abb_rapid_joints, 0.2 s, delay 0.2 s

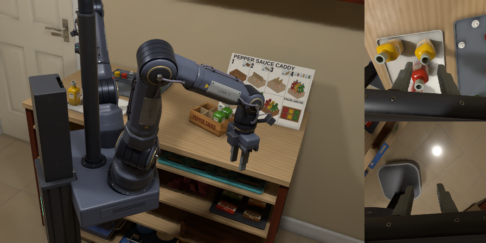R joints -48 2 -61 111 -20 65 -4, 349 -330 242, 0 0 -100, 0 -100 0, 40. L joints 79 21 -5 74 -1 66 33, 120 701 181, 0 -1 -100, 90 44 0, 43. Torso joints 585. Base. Camera -283 -1138 962, 40 77 -50, 90 -42 7
T_ROB_R: MoveAbsJ [-48.4,1.9,-60.8,111.0,-19.8,65.2,-4.4], vmax, fine, tool0;
T_ROB_R: g_MoveTo 39.9;
T_ROB_L: MoveAbsJ [78.7,20.5,-4.7,74.0,-1.0,65.9,33.5], vmax, fine, tool0;
T_ROB_L: g_MoveTo 43.2;
Set_torso [585.3];
Set_base [0.0,0.0,0.0];

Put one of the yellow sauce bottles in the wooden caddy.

T_ROB_L: MoveAbsJ [78.6,20.9,-4.8,74.6,-1.1,64.7,33.7], vmax, fine, tool0;
Set_base [0.0,-0.1,0.0];
